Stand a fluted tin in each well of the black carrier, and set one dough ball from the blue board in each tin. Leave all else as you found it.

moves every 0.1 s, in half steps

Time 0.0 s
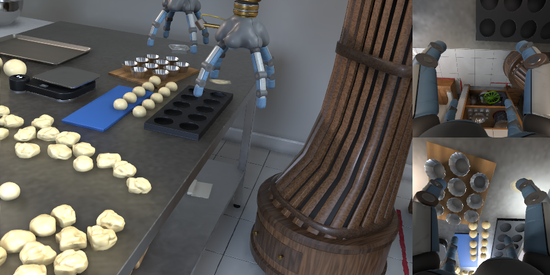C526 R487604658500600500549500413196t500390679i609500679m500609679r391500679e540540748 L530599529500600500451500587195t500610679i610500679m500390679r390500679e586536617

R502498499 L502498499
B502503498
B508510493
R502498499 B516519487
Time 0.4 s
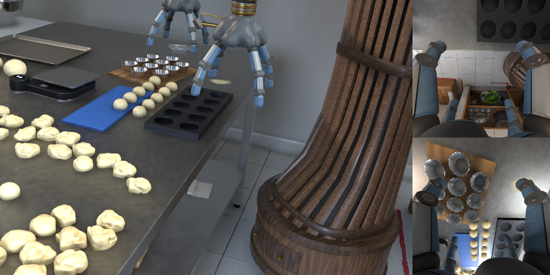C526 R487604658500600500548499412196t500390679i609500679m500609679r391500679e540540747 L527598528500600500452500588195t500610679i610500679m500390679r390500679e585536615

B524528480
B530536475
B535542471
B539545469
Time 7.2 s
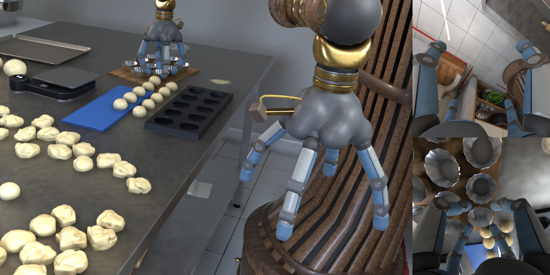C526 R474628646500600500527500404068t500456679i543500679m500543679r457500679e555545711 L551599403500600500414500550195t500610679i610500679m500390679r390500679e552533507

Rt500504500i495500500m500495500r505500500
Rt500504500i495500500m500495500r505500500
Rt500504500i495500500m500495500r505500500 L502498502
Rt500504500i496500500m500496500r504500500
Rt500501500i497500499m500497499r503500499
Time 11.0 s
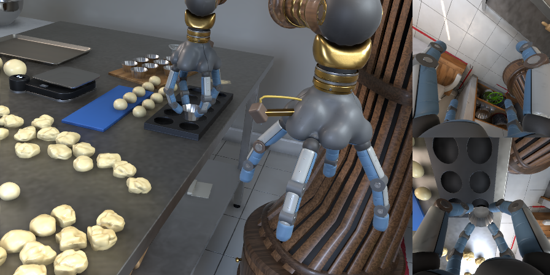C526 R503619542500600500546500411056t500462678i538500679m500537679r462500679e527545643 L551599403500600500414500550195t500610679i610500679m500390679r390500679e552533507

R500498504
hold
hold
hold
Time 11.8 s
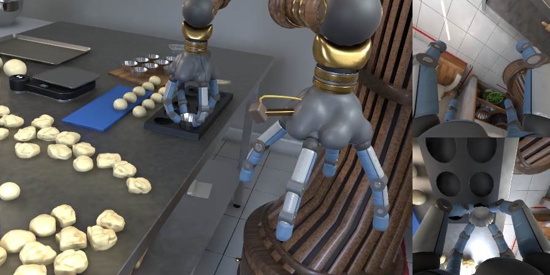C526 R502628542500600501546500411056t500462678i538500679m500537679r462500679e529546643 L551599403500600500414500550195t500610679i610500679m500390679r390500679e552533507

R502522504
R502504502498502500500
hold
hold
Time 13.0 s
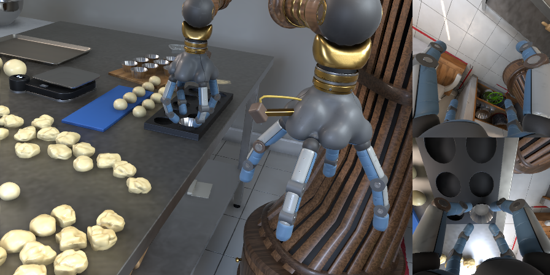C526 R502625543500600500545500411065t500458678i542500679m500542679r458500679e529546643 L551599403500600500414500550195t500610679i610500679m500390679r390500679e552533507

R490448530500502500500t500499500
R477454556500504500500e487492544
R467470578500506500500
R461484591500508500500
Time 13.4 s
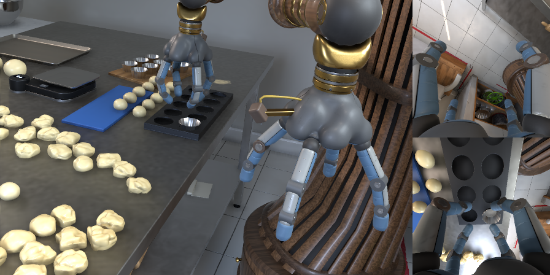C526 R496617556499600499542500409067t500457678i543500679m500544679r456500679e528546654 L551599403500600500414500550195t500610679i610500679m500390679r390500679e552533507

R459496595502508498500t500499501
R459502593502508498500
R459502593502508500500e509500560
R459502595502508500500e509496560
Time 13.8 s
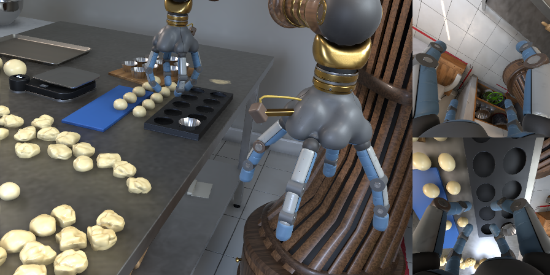C526 R486617577500600500536500407068t500456679i543500679m500544679r456500679e532548669 L551599403500600500414500550195t500610679i610500679m500390679r390500679e552533507

R459502595502508500500e511496558
R461504595500508500500e513496554
R459502595500508500500
R459502595502508500500
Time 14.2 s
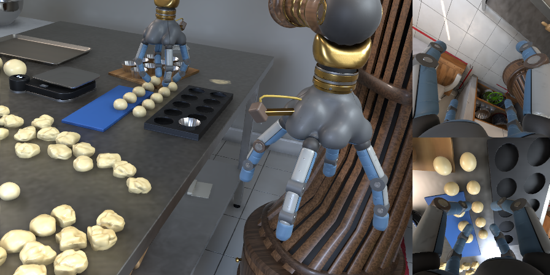C526 R477618598500600499530499405068t500456679i543500679m500544679r456500679e536548683 L551599403500600500414500550195t500610679i610500679m500390679r390500679e552533507

R459502593502508500500
R459502593500508500500
R459502595500508500500
R459502595502508500500
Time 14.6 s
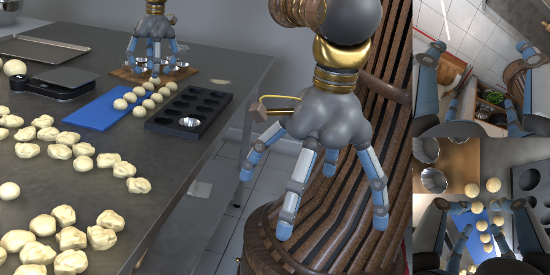C526 R467619619500600499524499403068t500456679i543500679m500544679r456500679e540546693 L551599403500600500414500550195t500610679i610500679m500390679r390500679e552533507

R459502593502508500500e499482536
R461502593500508500500e497482536
R461502591500508500500e500484530
R463502587502508500500e498484524
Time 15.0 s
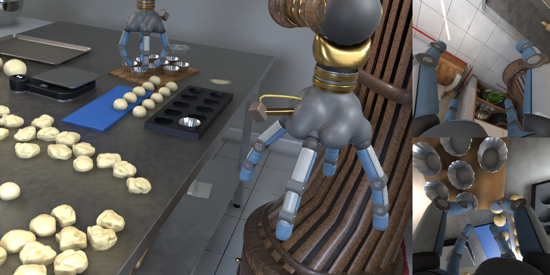C526 R458620639500600500518500402068t500456679i543500679m500544679r456500679e541543702 L551599403500600500414500550195t500610679i610500679m500390679r390500679e552533507

R471500568502506500500e496484518
R481500546500504502500
R492498522
R500498506
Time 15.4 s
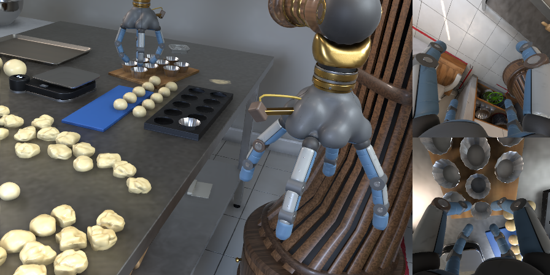C526 R454620648500600499516499401068t500456679i543500679m500544679r456500679e542541705 L551599403500600500414500550195t500610679i610500679m500390679r390500679e552533507

hold
R502498500
hold
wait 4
R502516498
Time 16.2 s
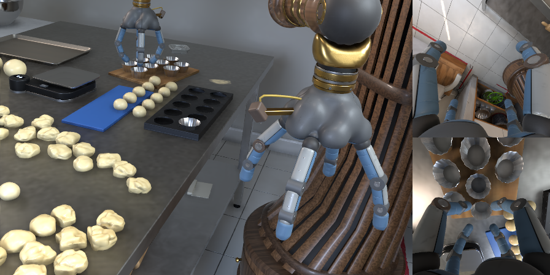C526 R454621648499600500516500401068t500456679i543500679m500544679r456500679e542541705 L551599403500600500414500550195t500610679i610500679m500390679r390500679e552533507

R502534498
R502538500
R502530500
R502518500
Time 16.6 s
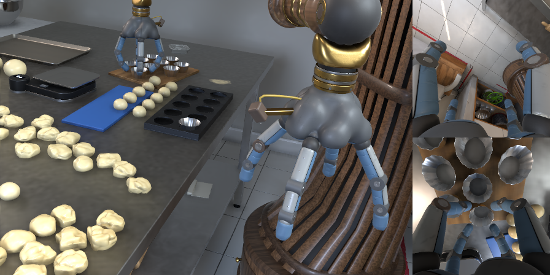C526 R454628647500600500516500401068t500456679i543500679m500544679r456500679e542543703 L551599403500600500414500550195t500610679i610500679m500390679r390500679e552533507

hold
hold
hold
Rt500504500i497500500m500497500r503500500
R502498500t500506500i494500500m500495500r506500500
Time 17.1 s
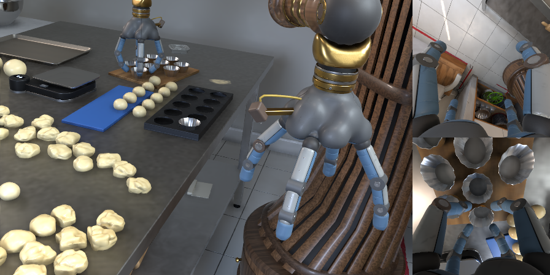C526 R454629647500600500516500401065t500458679i542500679m500542679r457500679e542543702 L551599403500600500414500550195t500610679i610500679m500390679r390500679e552533507

Rt500506500
Rt500505500i495500500m500495500r506500500
Rt500503499i497500499m500497499r503500499
Rt500505497i493500497m500492497r507500497
R502494500t500505497
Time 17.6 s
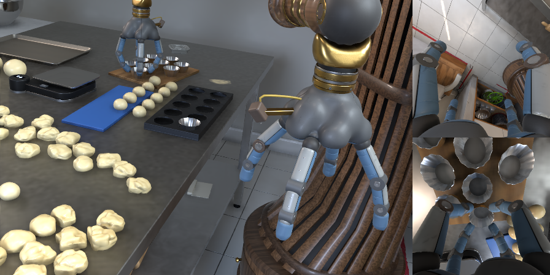C526 R454629647500600500516500401058t500462679i538500679m500539679r462500679e542543702 L551599403500600500414500550195t500610679i610500679m500390679r390500679e552533507

R504474498
R504452492
R513446464500498500500
R523452432500494498500e474490484
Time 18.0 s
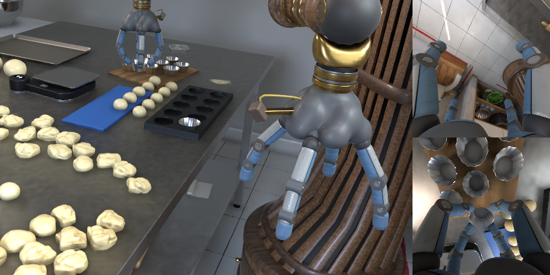C526 R455620644499600500516500401057t500462679i537500679m500539679r463500679e542542703 L551599403500600500414500550195t500610679i610500679m500390679r390500679e552533507

R529470408500492498500e470494470
R531484398500490500500
R534494394500490500500
R534498394500490500500
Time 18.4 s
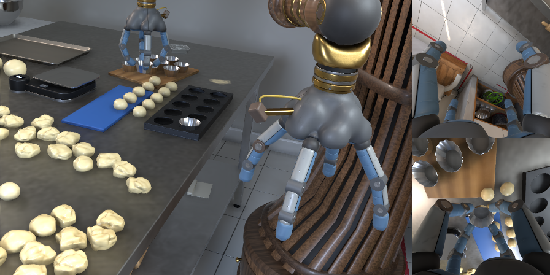C526 R461616622500600500523500403057t500462679i537500679m500539679r463500678e536543695 L551599403500600500414500550195t500610679i610500679m500390679r390500679e552533507

R535500396500490500500
R535498398500490500500
R533498398498492500500e469496440
R531498396498492500500
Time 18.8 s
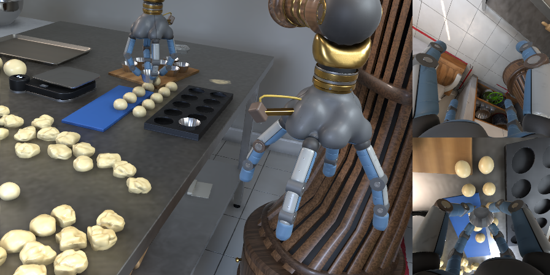C526 R469616598500600501530501405057t500462678i537500679m500539679r463500678e531543682 L551599403500600500414500550195t500610679i610500679m500390679r390500679e552533507

R531498396498490500500
R533498396498490500500
R533498398500490502500
R533498398500490502500
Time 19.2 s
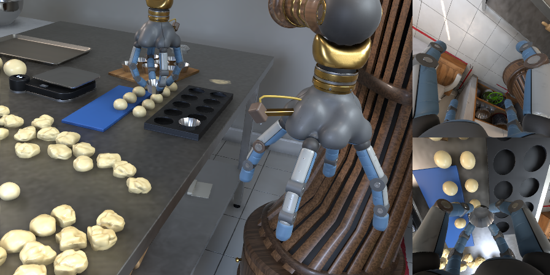C526 R476616575500600501537501407057t500462678i537500679m500539679r463500678e525542666 L551599403500600500414500550195t500610679i610500679m500390679r390500679e552533507

R535504398498490500500e477486420
R533512400498492500500e481486420
R527530414498492500500e491490424
R521546434498492500500
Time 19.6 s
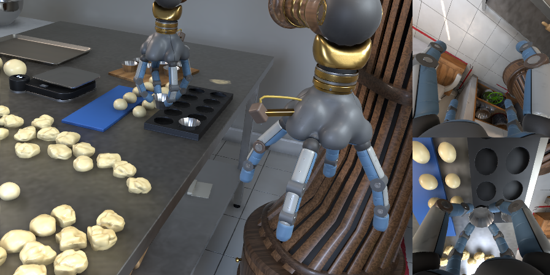C526 R482620553501600501544501410057t500462678i537500679m500539679r463500678e522540648 L551599403500600500414500550195t500610679i610500679m500390679r390500679e552533507

R512552466
R506548494
R502528506
hold
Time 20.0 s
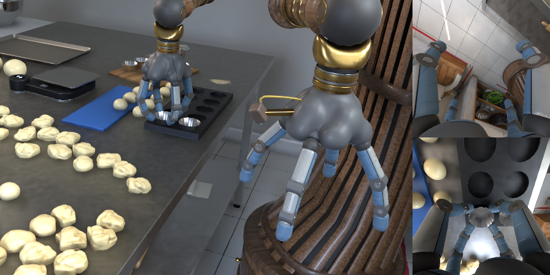C526 R484630548501600501545501411057t500462678i537500679m500539679r463500678e524541643 L551599403500600500414500550195t500610679i610500679m500390679r390500679e552533508

hold
hold
R500500502t500503499i495500498m500494498r504501498
Rt500501499i498500499m500498499r501500499
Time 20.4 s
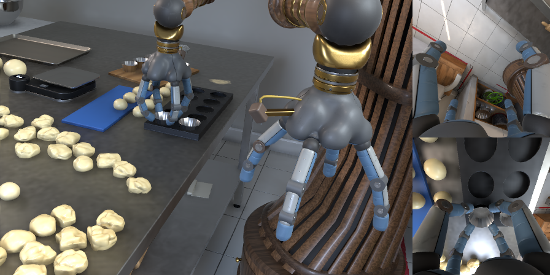C526 R484630548500600501545500411057t500462679i537500679m500539679r463500678e524541643 L551599403500600500414500550195t500610679i610500679m500390679r390500679e552533507

R502498502t500499500i501500500m500501500r499500500
R502496502t500499500i501500500m500501500r499500500
R502494502t500498500i502500500m500502500r498500500
R502488502t500497500i503500500m500502500r498500500
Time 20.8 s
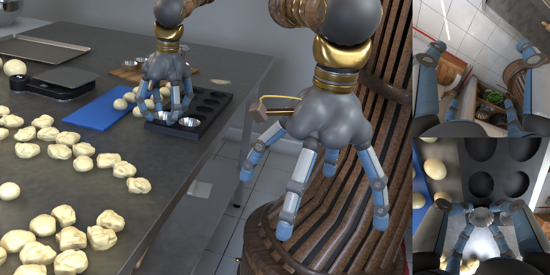C526 R484629548500600501545500411061t500460679i539500679m500541679r460500678e524541643 L551599403500600500414500550195t500610679i610500679m500390679r390500679e552533507

R502470504t500497500i504500500m500504500r497500500
R500452512t500497500m500502500r497500500
R499448540500502500500r497500500
R501454570500506500500i501500500e501504566
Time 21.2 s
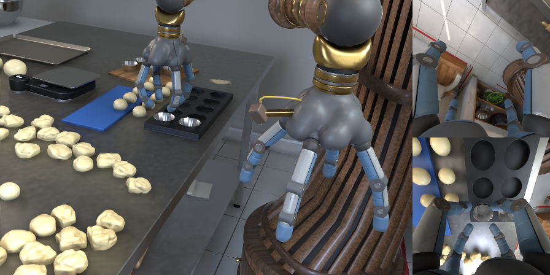C526 R484619554500600500544500410067t500457679i543500679m500543679r457500678e523541648 L551599403500600500414500550195t500610679i610500679m500390679r390500679e552533507

R501472594500506500500i501500500e513512582
R498488608500506500500e525518586
R500498612500508498500e533520584
R500502612502508498500e535516580
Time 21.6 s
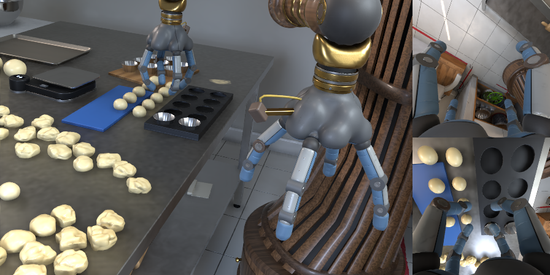C526 R483617577499600499539499408067t500457679i544500679m500543679r457500678e529545669 L551599403500600500414500550195t500610679i610500679m500390679r390500679e552533507

R500506614502508498500e539514579
R498506614502508498500e541512577
R500504612502508498500e541508573
R500504612502508498500e541504571
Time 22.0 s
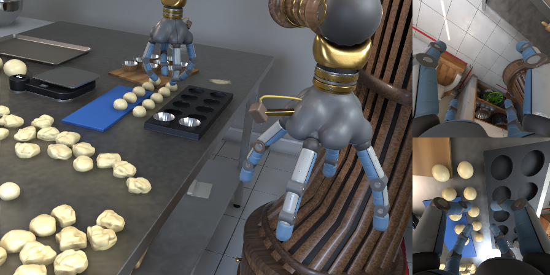C526 R483618601500600499533500406067t500457679i544500679m500543679r457500678e539548687 L551599403500600500414500550195t500610679i610500679m500390679r390500679e552533507

R500504614502506500500e543500569
R500504614502506500500e543496567
R498504612502508498500
R498504610502508498500
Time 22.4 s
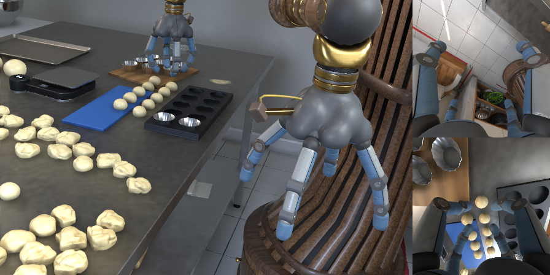C526 R482619626499600500528500404067t500457679i544500679m500543679r457500678e550548703 L551599403500600500414500550195t500610679i610500679m500390679r390500679e552533507

R498504610500508498500
R500504610500508500500
R500502608502506500500
R499502602502506498500
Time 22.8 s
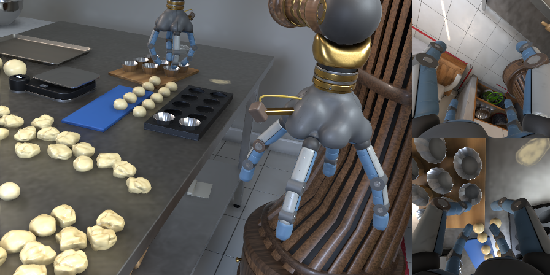C526 R482620650499600500523500403067t500457679i544500679m500543679r457500678e561546716 L551599403500600500414500550195t500610679i610500679m500390679r390500679e552533507

R499502582500506498500
R501500556500504500500
R502498528
R502498508
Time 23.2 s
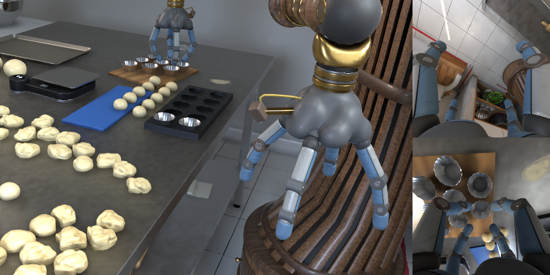C526 R482620660500600499521499402067t500457679i544500679m500543679r457500678e567543722 L551599403500600500414500550195t500610679i610500679m500390679r390500679e552533507

hold
hold
R502516500
R502534502
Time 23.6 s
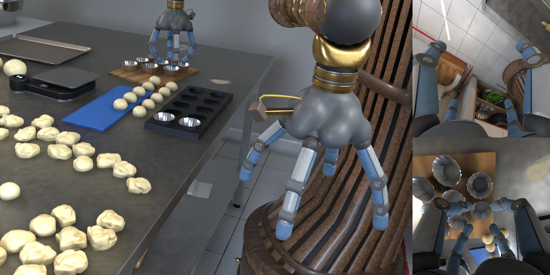C526 R482623660500600500521500402067t500457679i544500679m500543679r457500678e567544722 L551599403500600500414500550195t500610679i610500679m500390679r390500679e552533507

R502538502
R502532500
R502518498
hold
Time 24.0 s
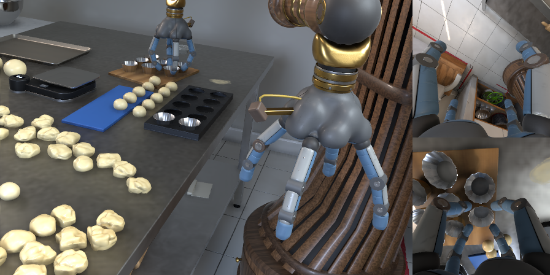C526 R482629660500600500521500402067t500457679i544500679m500543679r457500678e567545720 L551599403500600500414500550195t500610679i610500679m500390679r390500679e552533507

hold
Rt500502500i497500500m500497500r502500500
Rt500504500i495500500m500495500r504500500
Rt500504500i495500500m500495500
Rt500504500i495500500m500495500r504500500
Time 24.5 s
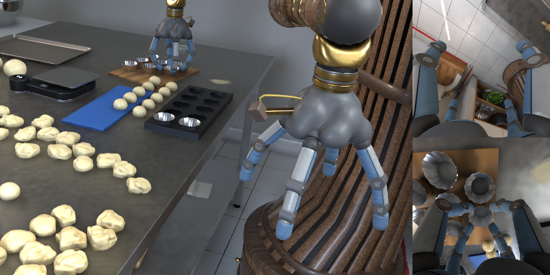C526 R482629660500600500521500402059t500460679i539500679m500539679r460500678e567545720 L551599403500600500414500550195t500610679i610500679m500390679r390500679e552533507

Rt500504500i496500500r504500500
Rt500501500i499500499m500498499r501500500
Rt500503498i495500497m500494497r504500498
R502500500t500504498i492500497m500492497r506500498
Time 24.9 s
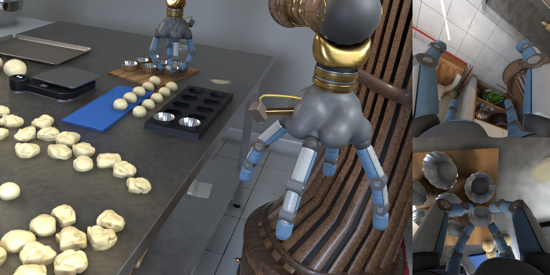C526 R482628660500600500521500402057t500461678i538500678m500538678r462500678e567545720 L551599403500600500414500550195t500610679i610500679m500390679r390500679e552533507

R502496500i493500498
R502474498
R504452492
R513446462500498500500
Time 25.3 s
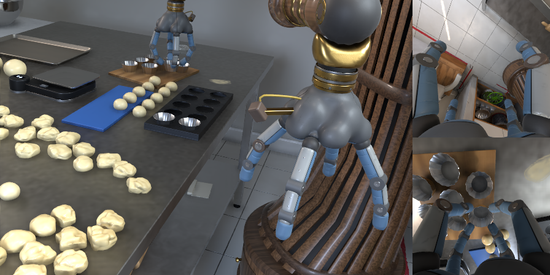C526 R482622659500600500521500402056t500461678i537500678m500537679r462500678e567544721 L551599403500600500414500550195t500610679i610500679m500390679r390500679e552533507

R519454430500496500500
R525470408502492500500
R527484396500492498500
R528494392500492500500
